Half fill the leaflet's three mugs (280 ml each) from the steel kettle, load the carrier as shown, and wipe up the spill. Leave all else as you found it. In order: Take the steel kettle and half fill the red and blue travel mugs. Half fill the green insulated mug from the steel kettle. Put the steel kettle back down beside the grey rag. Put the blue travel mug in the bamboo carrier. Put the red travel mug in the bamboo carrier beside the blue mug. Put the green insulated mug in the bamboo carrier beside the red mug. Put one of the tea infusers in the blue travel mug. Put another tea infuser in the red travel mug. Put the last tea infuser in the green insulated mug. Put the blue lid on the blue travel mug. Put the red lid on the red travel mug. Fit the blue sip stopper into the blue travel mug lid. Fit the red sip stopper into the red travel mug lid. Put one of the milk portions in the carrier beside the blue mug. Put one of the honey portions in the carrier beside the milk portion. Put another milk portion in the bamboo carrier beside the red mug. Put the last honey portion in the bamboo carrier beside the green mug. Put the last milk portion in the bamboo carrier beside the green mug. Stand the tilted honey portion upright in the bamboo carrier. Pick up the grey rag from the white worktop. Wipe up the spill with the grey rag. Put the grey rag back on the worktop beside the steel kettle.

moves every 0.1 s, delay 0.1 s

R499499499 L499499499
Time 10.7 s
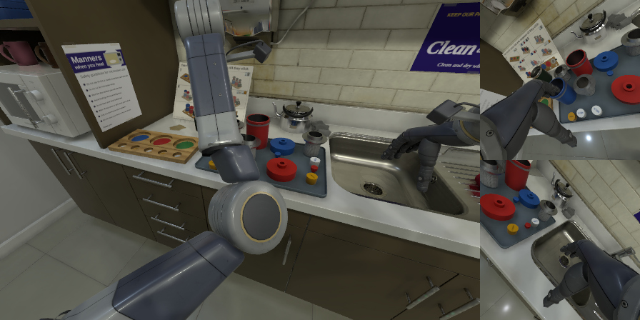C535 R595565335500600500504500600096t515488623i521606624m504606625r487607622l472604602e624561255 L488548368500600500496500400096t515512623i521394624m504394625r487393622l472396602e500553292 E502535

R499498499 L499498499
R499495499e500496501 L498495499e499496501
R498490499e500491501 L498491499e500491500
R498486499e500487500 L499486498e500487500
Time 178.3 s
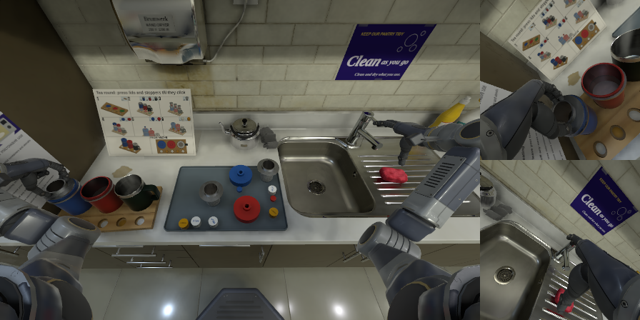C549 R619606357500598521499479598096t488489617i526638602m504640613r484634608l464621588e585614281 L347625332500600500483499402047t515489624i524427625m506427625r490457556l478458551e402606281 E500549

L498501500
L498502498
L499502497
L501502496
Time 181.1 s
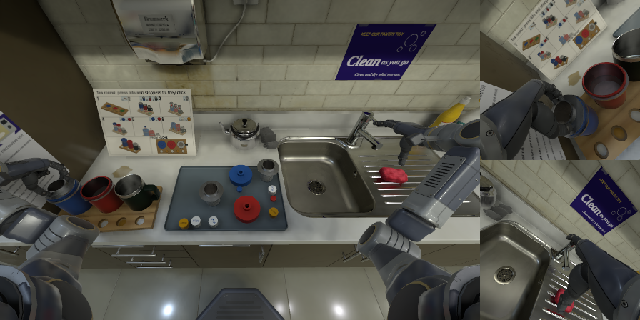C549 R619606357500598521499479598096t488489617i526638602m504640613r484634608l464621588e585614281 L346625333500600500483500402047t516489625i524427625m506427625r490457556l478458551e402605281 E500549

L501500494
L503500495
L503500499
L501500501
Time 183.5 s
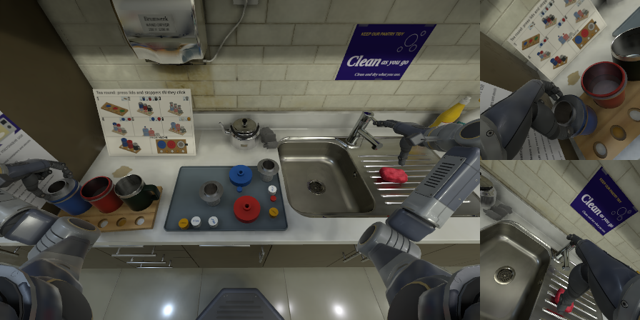C549 R619606357500598521499479598096t488489617i526638602m504640613r484634608l464621588e585614281 L347625332500600500483500402068t515495625i524412625m506412625r490459565l479461559e402606281 E500549

L508478499
L518475499e507499509
L531480500
L544489501
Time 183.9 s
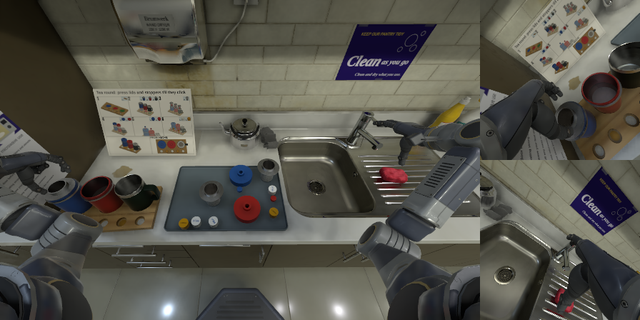C549 R619606357500598521499479598096t488489617i526638602m504640613r484634608l464621588e585614281 L352617333500600500483500401068t515495625i524412625m506412625r490460566l479461559e403605283 E500549

L551495501
L552498501
L552500501
L552500501
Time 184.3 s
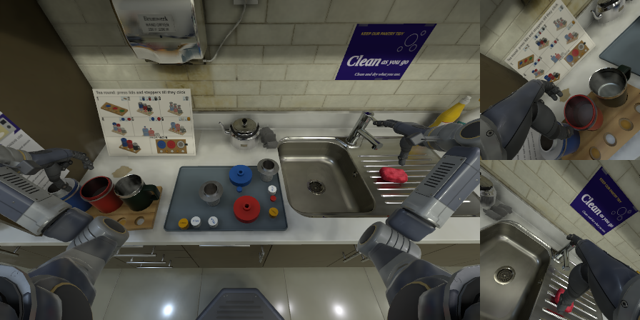C549 R619606357500598521499479598096t488489617i526638602m504640613r484634608l464621588e585614281 L377615334499600500483500401068t515495625i524412625m506412625r490460566l479461559e418615283 E500549

L552500501500500499500
L551500501
L551500501
L551500501
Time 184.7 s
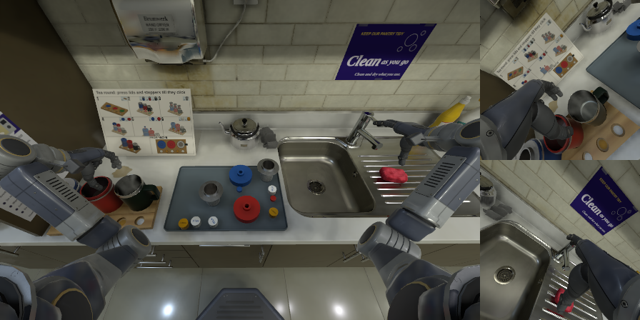C549 R619606357500598521499479598096t488489617i526638602m504640613r484634608l464621588e585614281 L399615335499600500483500401068t515495625i524412625m506412625r490460566l479461559e430622280 E500549

L552499501
L551499502
L551500502
L551500501
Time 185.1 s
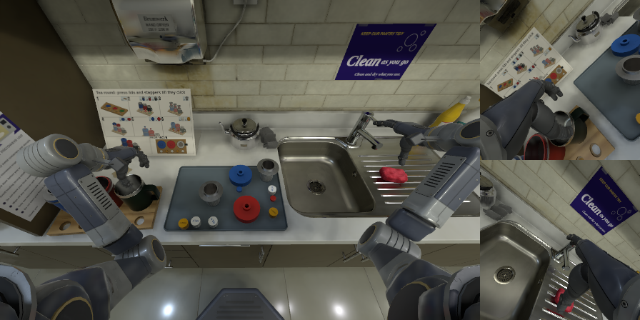C549 R619606357500598521499479598096t488489617i526638602m504640613r484634608l464621588e584614281 L422615336499600500483500401068t515495625i524412625m506412625r490460566l479461559e439626275 E500549

L551500500
L551499501
L551499501
L551500501
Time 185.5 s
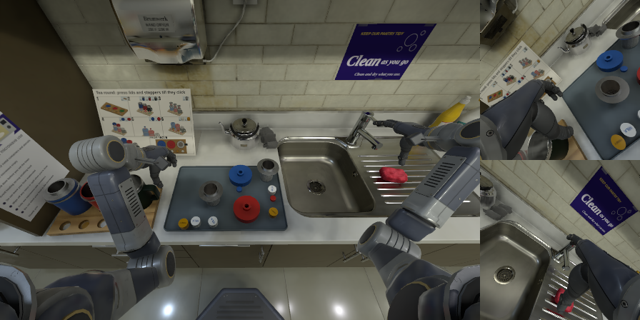C549 R619606357500598521499479598096t488489617i526638602m504640613r484634608l464621588e584614281 L442615337499600500483500401068t515495625i524412625m506412625r490460566l479461559e444627273 E500549

L550502501
L549504501
L543512501
L532523500
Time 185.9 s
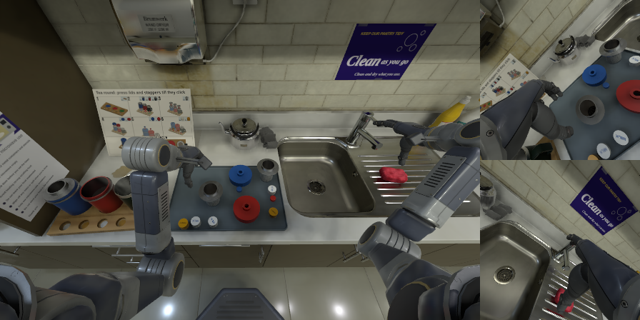C549 R619606357500598521499479598096t488489617i526638602m504640613r484634608l464621588e584614281 L464616338499600500483500401068t515495625i524412625m506412625r490460566l479461559e450628271 E500549

L519530499
L507530499
L500521499
L499509499
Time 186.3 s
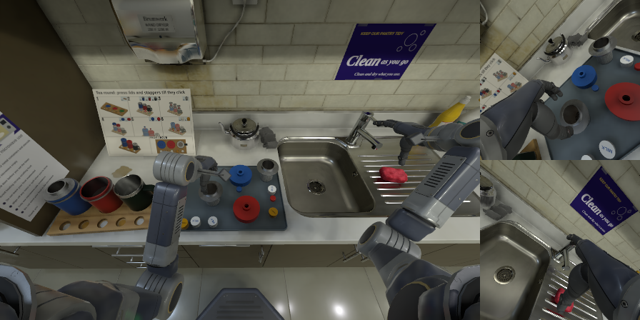C549 R619606357500598521499479598096t488489617i526638602m504640613r484634608l464621588e584614281 L471629338499600499483499401068t515495625i524412625m506412625r490460566l479461559e450631262 E500549

L499502499
hold
hold
hold
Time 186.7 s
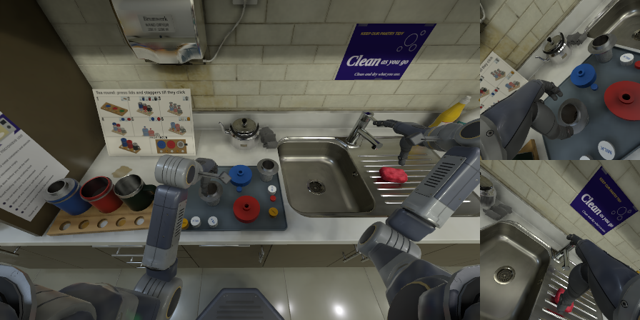C549 R619606357500598521499479598096t488489617i526638602m504640613r484634608l464621588e584614281 L472630338500600500483500401068t515495625i524412625m506412625r490460566l479461559e449632259 E500549

hold
hold
L498499500
hold
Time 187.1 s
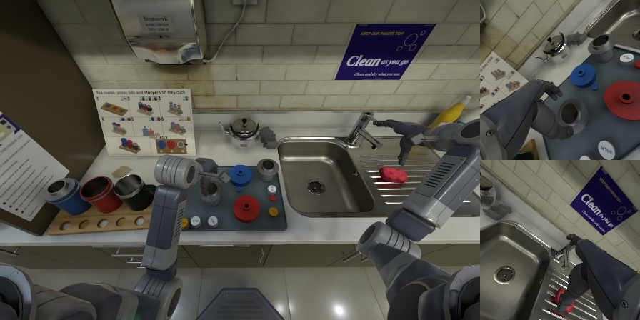C549 R619606357500598521499479598096t488489617i526638602m504640613r484634608l464621588e584614281 L471630338500600500483500401068t515495625i524412625m506412625r490460566l479461559e450632260 E500549

L498500499
hold
hold
hold
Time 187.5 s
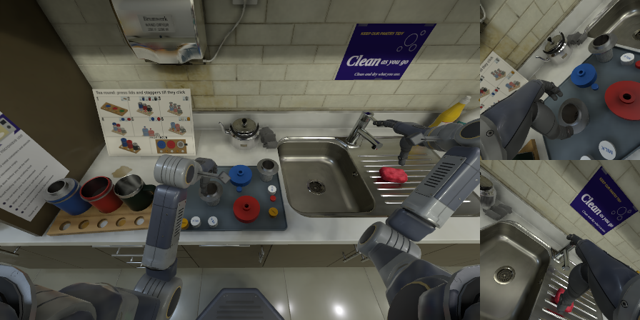C549 R619606357500598521499479598096t488489617i526638602m504640613r484634608l464621588e584614281 L471630338500600500483500401068t515495625i524412625m506412625r490460566l479461559e449632259 E500549

L499509499
L499518498
L499520498
L499517499
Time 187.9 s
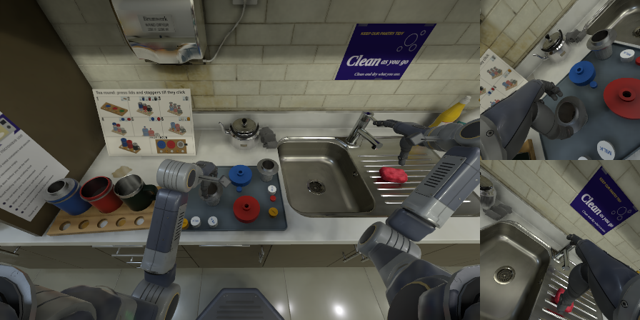C549 R619606357500598521499479598096t488489617i526638602m504640613r484634608l464621588e584614281 L471635338500600500483500401068t515495625i524412625m506412625r490460566l479461559e449632256 E500549

L499510499
hold
L499500499
hold
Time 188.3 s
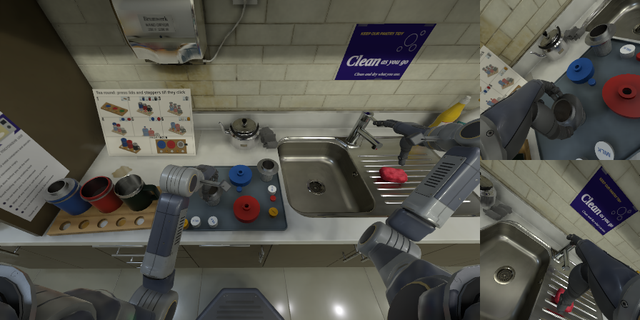C549 R619606357500598521499479598096t488489617i526638602m504640613r484634608l464621588e584614281 L471639338500600500483500401068t515495625i524412625m506412625r490460566l479461559e448633253 E500549

Lt500496500i500505500m500504500
Lm500505500
Lt500496500i500506500
Lt500496500i500505500m500505500
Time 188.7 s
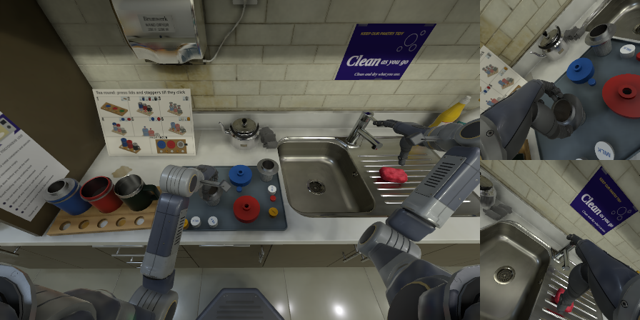C549 R619606357500598521499479598096t488489617i526638602m504640613r484634608l464621588e584614281 L471639338500600500483500401060t515492625i524416625m506416625r490460566l479461559e448633253 E500549

Lt500496500i500505500m500505500
Lt500496500i500505500m500505500
Lt500496500i500505500m500505500
Lt500496500i500505500m500505500
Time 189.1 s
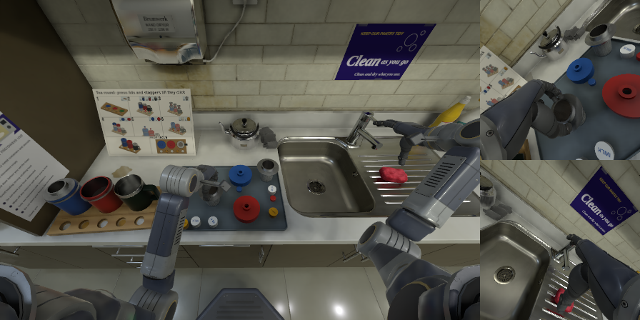C549 R619606357500598521499479598096t488489617i526638602m504640613r484634608l464621588e584614281 L471639338500600500483500401051t515488625i524422625m506422625r490460566l479461559e448633253 E500549

Lt500501500i499500500m500505500
Lt500497500i499501500m500501500
Lt500490499i499504499m500503499r500500498l500500499
Lt501482498i499508499m500505498r500500497l501500497
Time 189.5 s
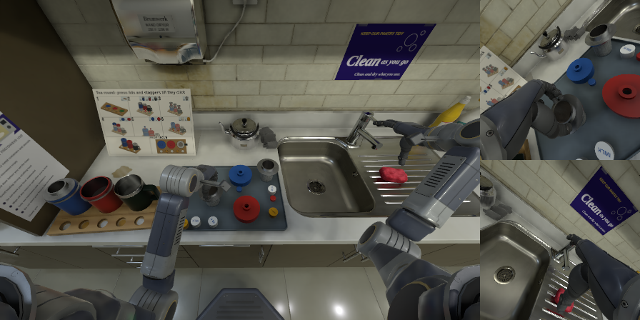C549 R619606357500598521499479598096t488489617i526638602m504640613r484634608l464621588e584614281 L471639338500600500483500401050t515488625i523423625m506424625r490460566l479461559e448633253 E500549

Lt501481497i499509499m500507498
Lt501481497i499510499m500509498r500500497
Lr500500497l501500497
hold
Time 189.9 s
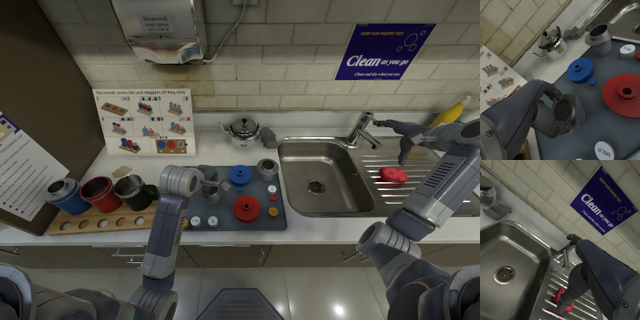C549 R619606357500598521499479598096t488489617i526638602m504640613r484634608l464621588e584614281 L471639338500600500483500401047t515485624i523423625m506424625r490460562l479461556e448633253 E500549

Lr500500497
L499497499r500500497l500500498
L499485499
L498471499
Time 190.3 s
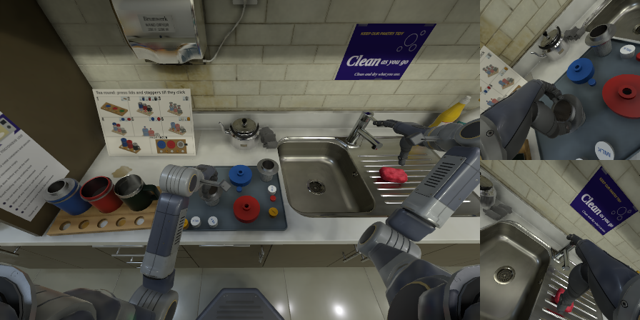C549 R619606357500598521499479598096t488489617i526638602m504640613r484634608l464621588e584614281 L471638338500600500483500401047t515485624i524423626m506424625r490460559l479461553e448633253 E500549

L497458499500499500500r500499498l500499499
L494449499
L486449499500499500500e511485543
L478456498500498499500r499499499l500499499
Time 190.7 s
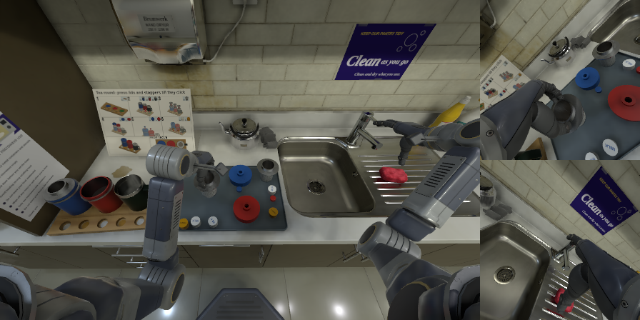C549 R619606357500598521499479598096t488489617i526638602m504640613r484634608l464621588e584614281 L469619338500600500484500401047t515485624i524424626m506424625r491459557l479460552e451630266 E500549

L480472497500498499500
L483487498
L485494498499499501500r500498499l500499499
L486492500500498501500e506496507
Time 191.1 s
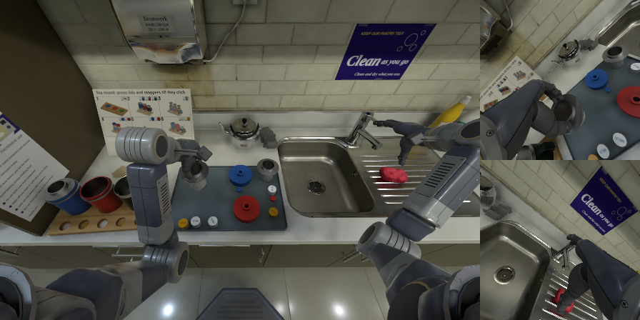C549 R619606357500598521499479598096t488489617i526638602m504640613r484634608l464621588e584614281 L461608337500600500487500401047t515485624i524424626m506424625r490458556l478459551e452625278 E500549

L486491501501498500500e529493505
L487493499e545489503
L488496497499499500500e544487503
L478497496499497501500e532485507
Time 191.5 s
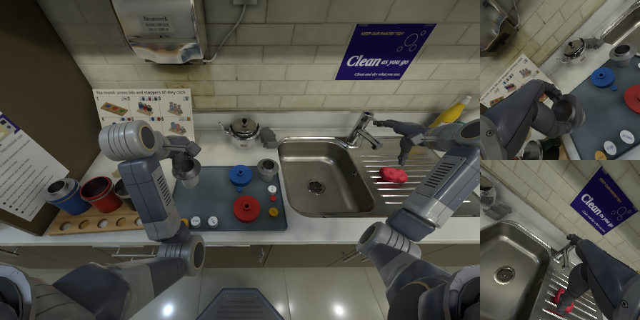C549 R619606357500598521499479598096t488489617i526638602m504640613r484634608l464621588e584614281 L455606338501600500489500401047t515485624i524424626m506424625r490457556l478458550e467620280 E500549

L460497496500496501500e521482514
L447498497500495500500e510480521
L443499497500494500500e499481525
L443500497500494501500e489483526
